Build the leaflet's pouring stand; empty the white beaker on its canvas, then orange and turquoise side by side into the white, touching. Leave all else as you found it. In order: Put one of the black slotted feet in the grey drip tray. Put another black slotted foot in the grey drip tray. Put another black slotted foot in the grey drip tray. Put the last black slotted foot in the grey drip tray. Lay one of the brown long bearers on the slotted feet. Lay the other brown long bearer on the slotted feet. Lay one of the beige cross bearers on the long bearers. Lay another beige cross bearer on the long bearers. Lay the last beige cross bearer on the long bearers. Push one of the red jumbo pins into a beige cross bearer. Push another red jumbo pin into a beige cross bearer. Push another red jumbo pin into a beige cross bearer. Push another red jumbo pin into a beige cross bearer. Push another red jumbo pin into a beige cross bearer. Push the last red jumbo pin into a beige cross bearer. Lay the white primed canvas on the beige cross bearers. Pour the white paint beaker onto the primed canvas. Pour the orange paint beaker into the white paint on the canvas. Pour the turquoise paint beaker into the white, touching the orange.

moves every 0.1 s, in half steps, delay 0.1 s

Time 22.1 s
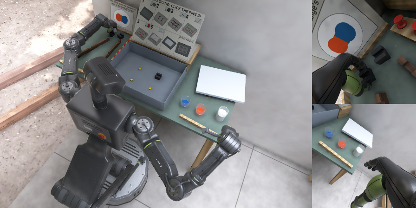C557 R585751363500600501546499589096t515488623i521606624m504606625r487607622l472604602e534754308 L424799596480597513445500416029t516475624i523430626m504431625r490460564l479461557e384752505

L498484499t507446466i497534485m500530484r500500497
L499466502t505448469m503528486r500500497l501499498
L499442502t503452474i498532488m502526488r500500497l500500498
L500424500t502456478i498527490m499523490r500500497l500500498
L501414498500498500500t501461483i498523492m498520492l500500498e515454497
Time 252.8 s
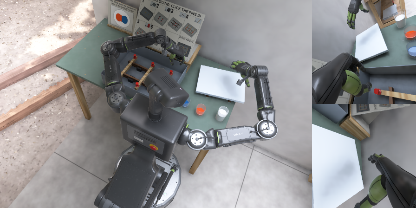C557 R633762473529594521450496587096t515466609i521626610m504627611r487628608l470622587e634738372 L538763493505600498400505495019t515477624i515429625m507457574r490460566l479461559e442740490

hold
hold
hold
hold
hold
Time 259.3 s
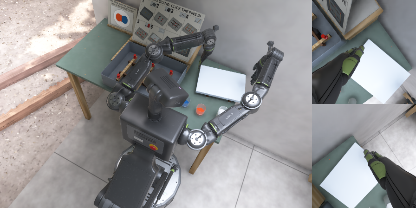C557 R639758480426561527563577500030t555604574i527643597m504653602r482645598l460622587e621730403 L596754490575564481555425463030t556397574i527357597m504347602r483355597l460377585e503721471

R497496498 L498516499497480494500
L498512496498488496500
L497504498499494497500e497496501
hold
hold
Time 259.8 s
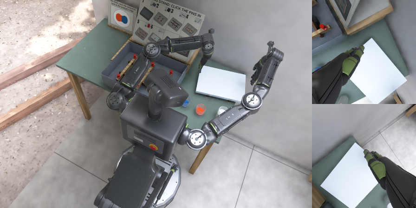C557 R639757480426561527563577500030t555604574i527643597m504653602r482645598l460622587e621729402 L596757490579561489556423470030t556397574i527357597m504347602r483355597l460377585e500721473

hold
hold
hold
R494496499
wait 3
R500510500l500501498 L495512501500498500500
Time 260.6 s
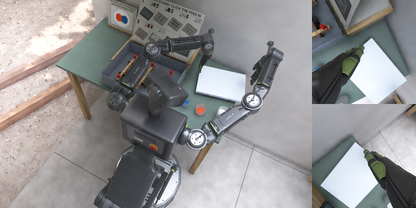C557 R639757480426561527563577500030t555604574i527643597m504653602r482645598l460622586e621729402 L596757490579561489556423470030t556397574i527357597m504347602r483355597l460377585e500721473

R501526503l500502497 L491526504
R501540505 L490538506
R501546505 L490542506
R502546501 L492546502e495534520
R498544499 L496546500
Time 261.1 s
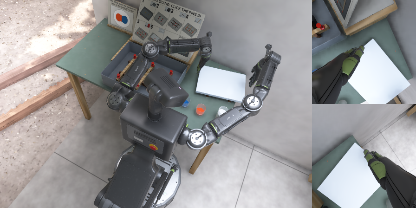C557 R640767481426561527563577500030t555604574i527643597m504653602r482645598l460622587e624735401 L595766492579561489556423470030t556397574i527357597m504347602r483355597l460377585e498726477

R497544498500500500500 L497544498
R497542498 L497542498
R496534500 L498538499
R493526500 L501532498
R486514501 L506518497
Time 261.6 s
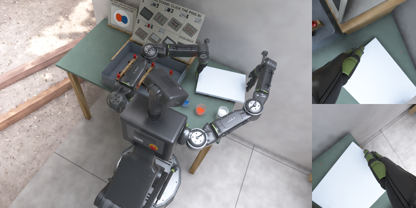C557 R640778481425561527563577500030t555604574i527643597m504653602r482645598l460622587e626740399 L595778491579561489556423470030t556397574i527357597m504347602r483355597l460377585e497732480

R477502503 L515504495
R475496504 L518498492
R475496504l500501499 L518498492i500501500r500500499
Ri500497503l500501498 Li500501502r500501501
Re497492505 L509496493i500504504r500503503
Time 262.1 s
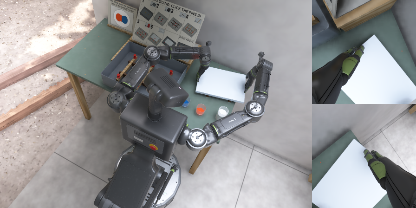C557 R636780482426562527564576499033t555604574i527647592m504656599r482648594l460622586e627740397 L598780491578562490558424470033t556397574i527353592m504344599r482352594l460377585e502733477

Ri500496505m501497504r500496504 Li500504505r500503504
Ri500497504m501496504r500496505 L506496494499500495500i500506507
Ri500496505r500495505l500499500 Li500507508m500503504
Ri500495506m500496505r500496505 Li500507509r500505506
R487494502i500495507r500495506l499503496 L506492494i500508509m500504505r500506507
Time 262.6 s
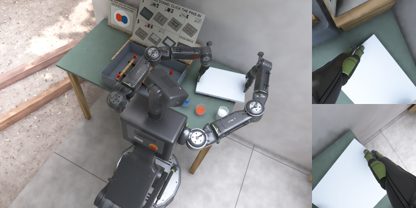C557 R636780482427563527565576499033t555604574i527647592m504655599r482647594l461620589e627738397 L598780491577563490558424471033t556397574i527353592m504344599r482352594l460377585e502733477

R485482503i500494507 L506480494i500508510m500505506r500506507
R485466503i500493509m501495506r500494507l499504495 L505466491i500507508m500505506r500506507
R482450499i500492509r500494507 L504450489i501507509m500505506r500506507
R478436494i500491510r500493508 L503436483i501508509r500507507
R475422488i500491510m501495505 L498422476r500507507
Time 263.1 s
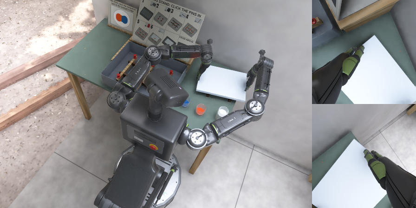C557 R637773481427563527565576499032t555604574i527646594m504654601r482646596l461621588e626735397 L598773491577563491558424471032t556397574i527354594m504346601r482354596l460377585e502729476

R470414480i500491510 L496414467i500507507r500507507
R463418469i500491510m501495505l499502496 L490418457i500507508r500506507
R459430460i500491510r500493507 L486430445i500509509r500507508
R457452451l499503495e513484450 L483454439r500507508
R452474451i500490510l499503495e516492445 L479476441m500504504
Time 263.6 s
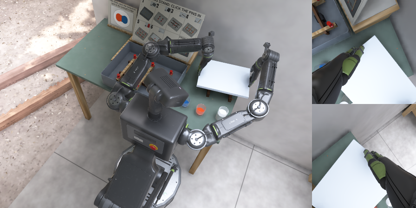C557 R632754473428563528566575499031t555604574i527645595m504653602r482645597l460621588e627728388 L593755482577563491559425471031t556397574i527355595m504346602r482355597l460377585e498720474

R434488462500498507500l499503495 L465488454498504492500i500509509e457472510
R417494475500500507500i500490510l500502495 L448492470498506492500i500509510e435450504
R400496488r500493507l500500499 L429496486498506492500i501510510e419454508
R392496499503500506500l500500499 L420496497498506492500e413476518
R387496508500502507500i500489511l500500501 L417496507497508494500i501510511e411496525
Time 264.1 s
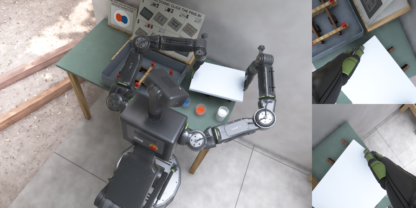C557 R616753464428564529566575497030t555604574i527645595m505653602r482645597l460623585e629727378 L578753475577563490558425469030t556397574i527356596m504347602r482355597l460377585e480710476

R388496513500502507500m500497504r500493508 L417494512497508494500i500510511e411506525
R389496516502502508500 L419494515497508494500i500511511e410512524
R390496517502502508500i500489511 L420496518498508492500i501510510e410516519
R389496519502502508500 L420496518498508492500
R390496521503504506500m500497503r500494507 L419496520497508494500i501511511
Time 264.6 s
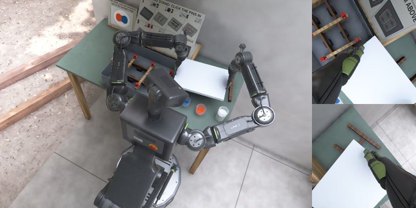C557 R592753468430564532565575494030t555604574i527644596m504653603r482645598l460623585e626722383 L553753480576563485556424467030t556397574i527356596m504347602r482355597l460377585e456712481

R390496521503504506500i500488511m500498502r500494506 L421494521497508494500m501503504
R392496522503502506500i500488512r500493507 L420496522498508492500i500512511r500507507
R392496522502502508500m500498502r500492508e468476546 L420496522498508492500
R392496522502504508500r500494506e463472548 L421496521499508495500m500502502r500507507
R390496521503504506500e457474549 L422496519499508495500i500511511m500502502
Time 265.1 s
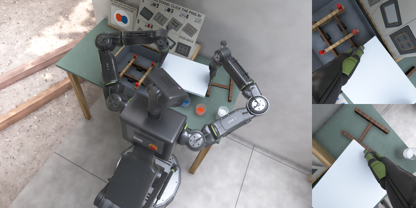C557 R567753473432564535565575490030t555604574i527644596m504652603r482644598l460623585e618715395 L529753487575563481555424464029t556397574i527357597m505347603r482356598l460377585e433720480

R392496522503502506500r500495505e455478550 L422496519498508492500i500512511
R392496522505502507500m500499501 L419496520498508492500
R394496523505504507500 L421496521497508494500i500511511
R395496522505504507500i500487512 L422496519499508495500i500512511e436534472
R395496522503504506500 L422496519499508495500m500502501e439534469
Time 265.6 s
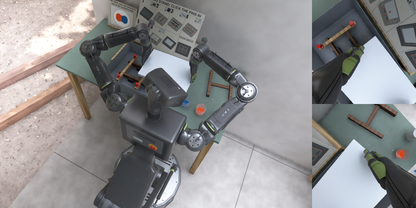C557 R542753479434564539565575487030t555604574i527644596m504653603r482644598l460623585e604709407 L506753494574563477553424462029t556397574i527357597m505347603r482356598l460377585e414729474

R395496522503504506500 L422496519497508494500i500511511r500506506e445536470
R395496522m500500501r501495504 L423498520497508494500i500512511m500501501
R400496520504502509500r501496504 L427498518499508495500i500511511m500502502
R408500518504504509500i500487512 L434502514499508495500
R426512515505502507500m501500500r500495505 L451514508m499501502
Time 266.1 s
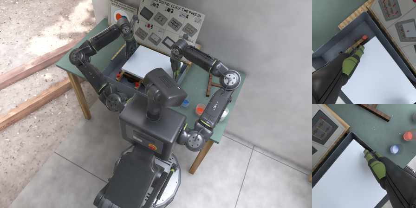C557 R518753484436564542564575484030t555604574i527644596m504654602r483644598l460623585e587705418 L482753501573563474551424459029t556397574i527357597m505348603r482356598l460377585e403738467

R447526511m500499501r500496505e465504521 L470528503m499502502r501505505
R468530507i500487512 L492532498i500511511m500501501
R482524503m500499500r500497504 L506528494
R487514502i500487512m500499501r500497503 L510516492i500511511m500501501
Rm500500499 Li500511511
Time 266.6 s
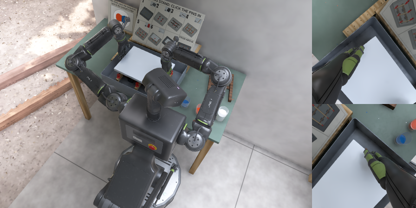C557 R511760486436564543564575483029t555604574i527643597m504653603r482643600l460623585e582706421 L475761504573563473550424458030t556397574i527356597m504347602r483355597l460377585e399743464

hold
Rm500500498r500498501 Li500511510
R489498503m500500498r500499501 L512500491
R491508504i500488512m501500498 L513510489r500505506
R494520503503496506500m501501497r500499501 L514520487496502495500m500501502
R494524503i500489511m500502496r501499501 L513524486496500495500
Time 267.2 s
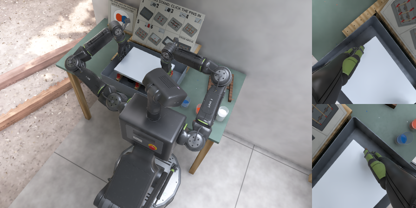C557 R511762486436564543564575484030t555604574i527643597m504653603r482644599l460623585e583707422 L475763503573563473550424458030t556397574i527356596m504347602r483355597l460377585e398744464

R492522502503496506500m500502495 L513522486m500501501r500506506
R492516502503496506500m500502495 L512518488i499511511
R490512501i499489511m500503493r500499501e500504504 L512514491
R490512501m500503493r500500501e496500502 L511514493
R489510503i499489511m500501497e496502502 L510512492
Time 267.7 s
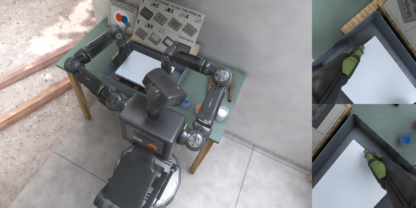C557 R511768486435563542564576484032t555604574i527644596m505656598r483645597l460623585e584709423 L476768503573563474551424459029t556397574i526357597m504347603r482356598l460377585e397746463

R489506503i500489511m500498503e498504503 L510506492i500510510
Rr500496504e498504503 Lm500499500
Rm500498504r500495505 L511500493m500499499r500504505
Rm500498503r500497503
R492498502i499488511r500499500l500501499 L509498493m500503503r501504504
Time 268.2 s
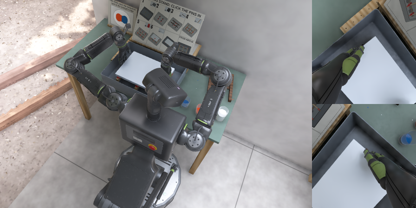C557 R511769486435564542564575484031t555604574i527644596m505655600r483645598l460623585e583708423 L476770503573563474551424459030t556397574i526357597m504346602r482356598l460377585e397746463

R502498497 L502498497m500504504r501505505
R511498493i499487512l500500499 L493498500m500499498r501503503
R515492490l500499501 L486498504
R515484490i499490509r500501500 L481496505i501505504m500496494r500499499
R510464494i500492506 L485486503i501502502m500497495r500497496
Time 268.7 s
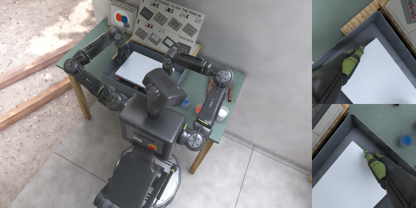C557 R514768484434562542562577485025t555604574i526635605m505653602r483644598l460623585e587708420 L472770504574562473549423459025t556397574i527364605m504349606r483359602l460377585e396747461

R506446497i500496503 L492472502m500500499r499496496
R505434496i500503497 L497454501i500495495
R505432496i500509493e494478483 L498440499i499494493m500500499r500499499
R505444496i501510492e494480487 L499436497i499493493m500495494
R504460498i501507494e495488493 L498442499i500496496
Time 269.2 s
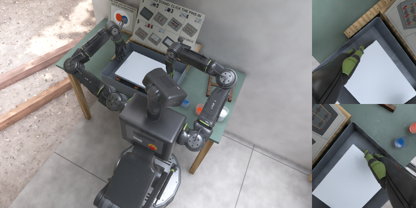C557 R515754484433561542562577486027t555604574i526637603m505653602r483645598l460623585e587704416 L471759505574561472549423460025t556397574i527360600m504352609r482355598l460377585e398744463

R503480499i500504495 L498456499
L498470499
L501482498
Ri500501499
hold
